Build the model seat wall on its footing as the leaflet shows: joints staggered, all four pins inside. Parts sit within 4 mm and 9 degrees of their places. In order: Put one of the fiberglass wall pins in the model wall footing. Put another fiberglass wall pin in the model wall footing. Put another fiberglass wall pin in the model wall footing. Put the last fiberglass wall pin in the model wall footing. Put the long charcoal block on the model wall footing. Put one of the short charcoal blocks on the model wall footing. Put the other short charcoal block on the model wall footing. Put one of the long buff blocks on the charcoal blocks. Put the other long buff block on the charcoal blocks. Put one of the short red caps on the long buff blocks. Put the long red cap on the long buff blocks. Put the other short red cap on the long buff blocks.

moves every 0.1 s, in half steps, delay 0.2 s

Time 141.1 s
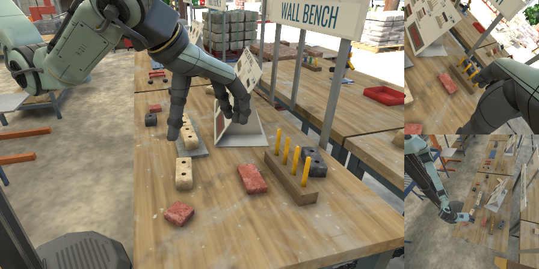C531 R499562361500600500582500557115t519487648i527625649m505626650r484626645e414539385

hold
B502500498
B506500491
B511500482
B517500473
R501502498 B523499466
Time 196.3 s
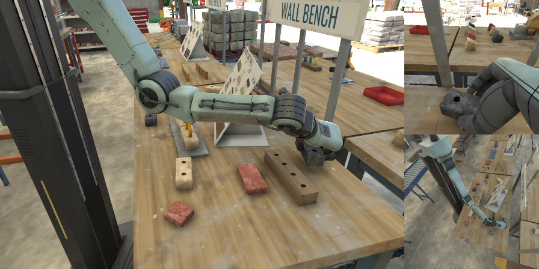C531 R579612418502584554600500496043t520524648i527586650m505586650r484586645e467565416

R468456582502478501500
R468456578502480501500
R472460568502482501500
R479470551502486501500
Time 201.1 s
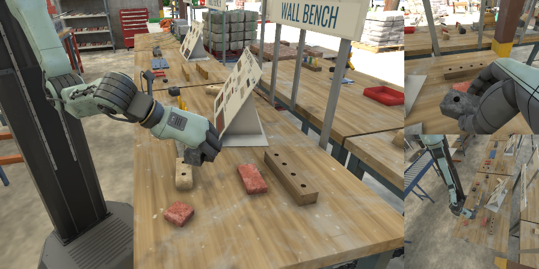C531 R495596396519584551594500465043t520524648i527586650m505586650r484586645e395569433

R491478535500490500500
R489470558500486500500
R484462576500482500500
R481458589500478500500
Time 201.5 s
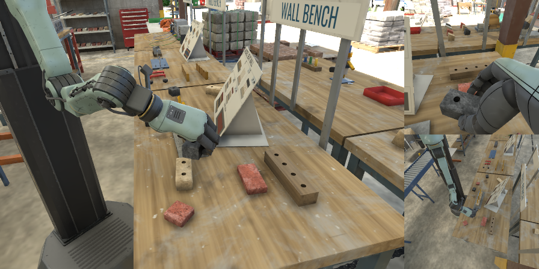C531 R494592401516584551595500470043t519524648i527586650m505586649r484586646e395569434

R479458595502476501500
R478466596502474501500
R479474597502474501500
R479484597502474501500
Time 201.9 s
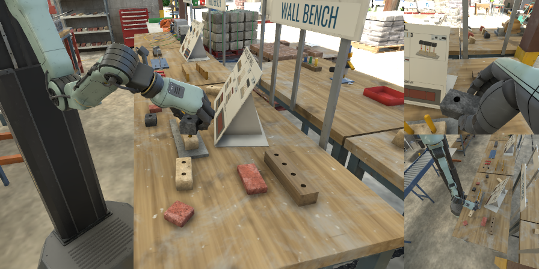C531 R489584421508584553599500486043t519524648i527586650m505586649r484586646e393572440

R479490597503474499500
R480498593503476499500
R482504587502478501500
R482508580502478501500
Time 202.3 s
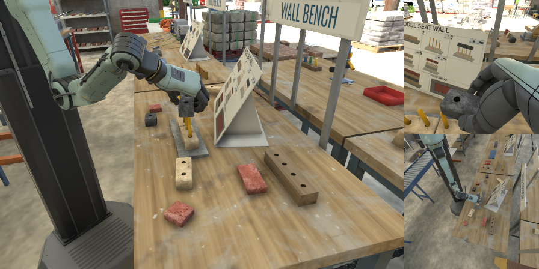C531 R484581442498584554600500505043t519524648i527586650m505586649r484586646e391574447

R482510575502480501500
R486508559500486500500
R492506540501490498500
R495502521503494499500
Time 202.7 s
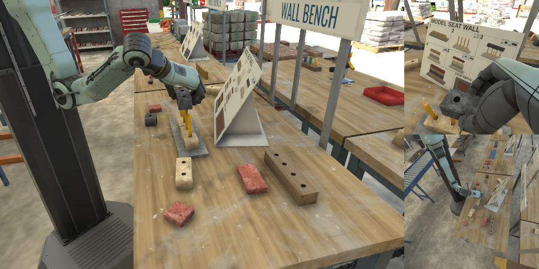C531 R480584460489584553598501520043t520524648i527586650m505586649r484586646e389575452

hold
hold
hold
R503498499
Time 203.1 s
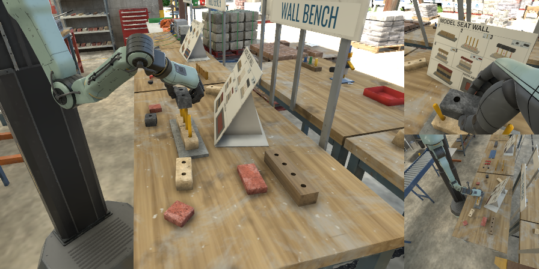C531 R480585464487584553597500523043t519524648i527586650m505586649r484586646e388576454

R504502498499498497500
R504504498
R504504498
R503510499
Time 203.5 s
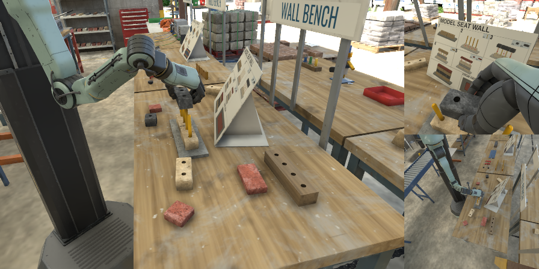C531 R480585463488584553597499524043t519524648i527586650m505586649r484586646e388576454

R500520500
R500532500
R498540499
R498546499
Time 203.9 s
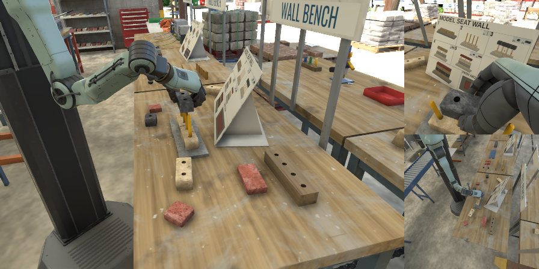C531 R481589463488584553597499524043t519524648i527586650m505586649r484586646e387576454

R498548499
R498548499
R498546499
R498536499
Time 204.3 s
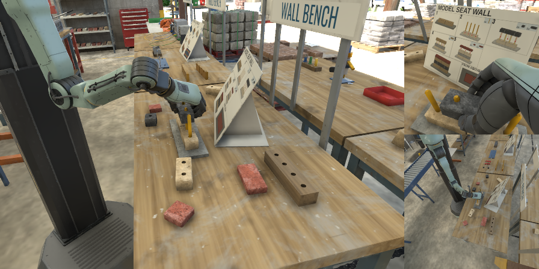C531 R481600463487584553597499524043t519524648i527586650m505586649r484586646e384577456

R500524500
R500512500
hold
R498498499500498500500
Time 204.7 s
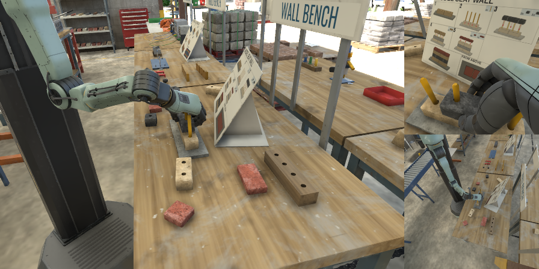C531 R481608463488584553597499524043t519524648i527586650m505586649r484586646e382577457

hold
hold
R500500500t500514498i500491499m500496499
R500502500t500505500i500497500m500499500r500499500
Rt500499500i500501500m500501500r500501500
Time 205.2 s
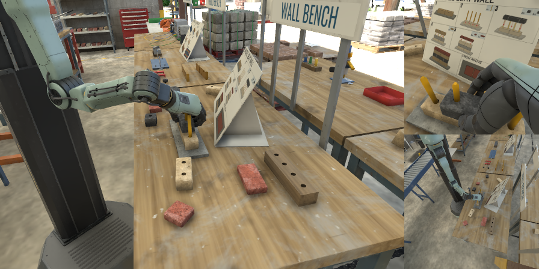C531 R480608463487584553597499525043t520524648i527586650m505586649r484586646e382577456

R500498500t500501500i500500499m500499500r500501500
R500480500t500501500m500500499
R499458502t500501500i500499500
R498442511497500498500t500498500i500502501m500503500r500503500
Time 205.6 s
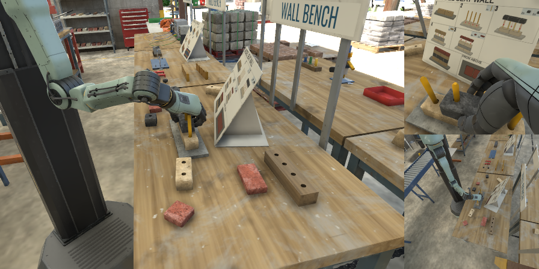C531 R480608463487584553597499525046t520522649i527587650m505587650r484587646e383577456

R495440525492498497500t500495499i500507500m500508500r500507500
R488460553483496496500t500492500i500510500m500510501r500511500
R483484578476496493500t500492500i500510500m500509501r500510500
R479500590472494491500
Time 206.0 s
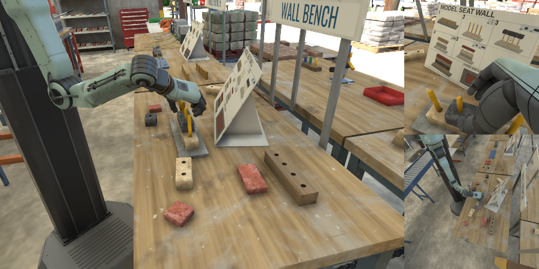C531 R480597466488586550597499525051t519520649i527589650m505590649r484590646e383577457

R479508590472494491500
R480510586474494492500
R482510582476494493500
R483510581477496491500i501500500
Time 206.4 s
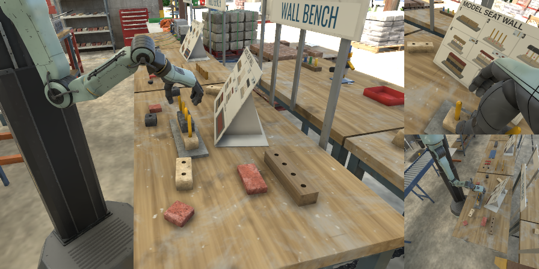C531 R476596483492595531596499529067t519513649i527599650m505599650r484600646e376579463

R482510580477496491500
R482508580477494491500
R482510580477494491500
R482510580477494491500
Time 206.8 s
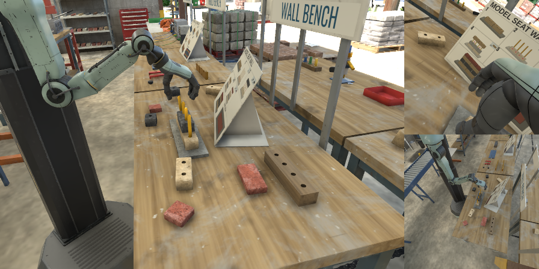C531 R473598500497599511594499533068t519512649i527599650m505599650r484600646e371579466

R483510578478494490500
R482510580476494489500
R481512581475496490500
R479514587475494490500
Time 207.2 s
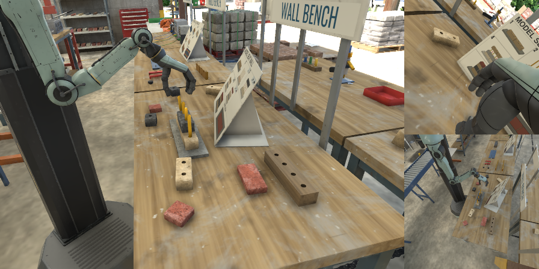C531 R469601517504600493593499537068t519512649i528599650m505599650r484600646e372579469

R478514592475494487500
R477514593473494486500
R478514596470494487500
R477516598470494487500
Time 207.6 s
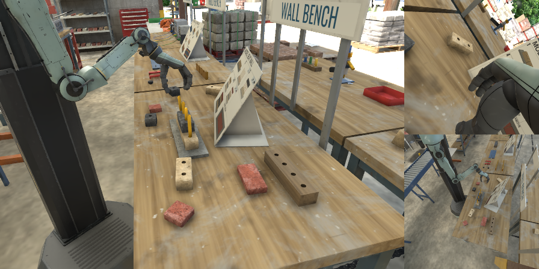C531 R465603535513595473591499540068t519512649i528599650m505599650r484600646e376578477

R477516598473492486500
R477516593475492487500
R478514589475494487500
R481514581477494487500
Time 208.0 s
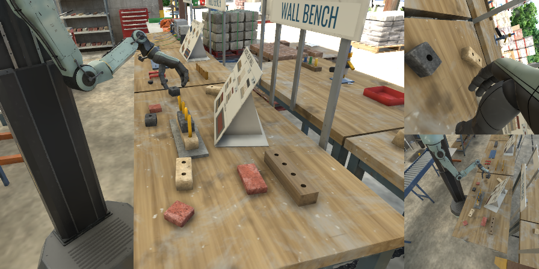C531 R461606556524585453589500545068t519512649i528599650m505599650r484600646e380574493

R482514572479494488500
R484512566482496490500
R486510556486496493500
R490508539489496495500
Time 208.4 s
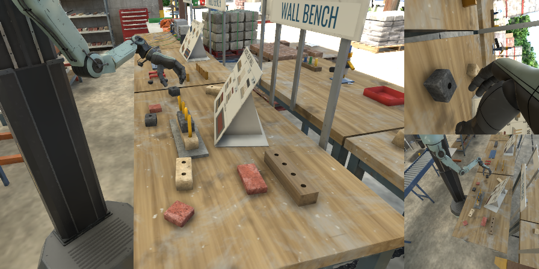C531 R457609574534571439588500548068t519512649i528599650m505599650r484600646e382567511

R494504520495498497500
hold
hold
hold
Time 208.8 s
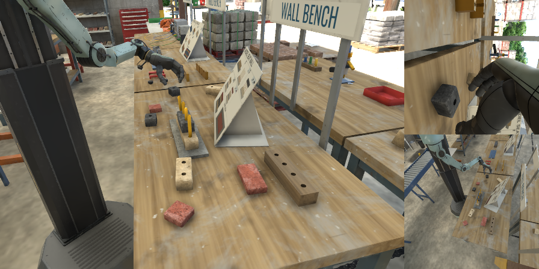C531 R455610583539564433587500550068t519512649i528599650m505599650r484600646e382560522

hold
R503516499
R503532499501498503500t500502500i500498500m500498500r500498500
R501542498t500501500i500499500m500499500r500496500
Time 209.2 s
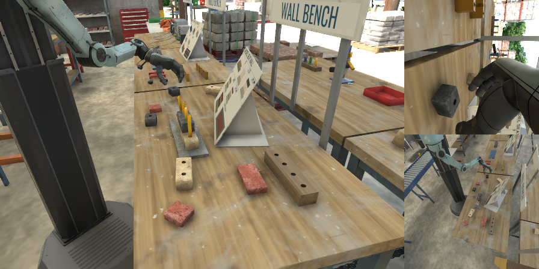C531 R455610583539564434587500550068t519512649i528599650m505599650r484600646e382560522

R501546498t500506500i500497500m501498499r500494500
R500542500t500501500i500499500m500498500r500499500
R500532500t500504500i500496500m500495500r500498500
R498518499t500504500i500495500m500495500r500495500
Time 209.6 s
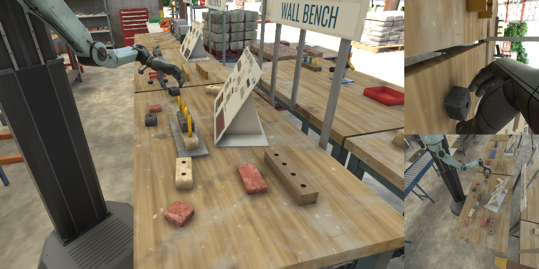C531 R455619582538564434586501551064t519514649i528598650m505598650r484596646e383559523

Ri500495500m500495500
R500500500t500504500i500495500m500495500r500495500
Rt500504500i500495500m500495500r500494500
Rt500504500i500495500m500495500r500494500
